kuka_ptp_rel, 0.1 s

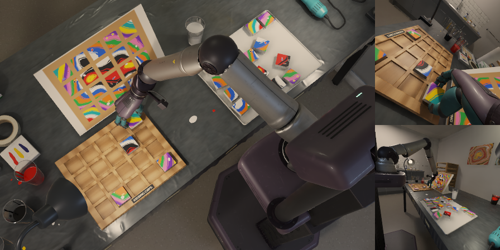R joints -26 62 5 80 -125 -37 65, 488 370 46, 0 0 -100, -14 99 0, 45, tips 15 16 124, 24 76 125, 6 76 125, -10 42 56, -22 42 51. Torso joints 709. Base. Camera -64 463 1448, 29 -17 -94, -51 -86 0

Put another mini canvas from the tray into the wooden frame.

PTP_REL {A1 0.11, A2 0.44, A3 0.11, A4 -0.12, A5 0.15, A6 0.21, A7 -0.38}
GRIP(30.1)
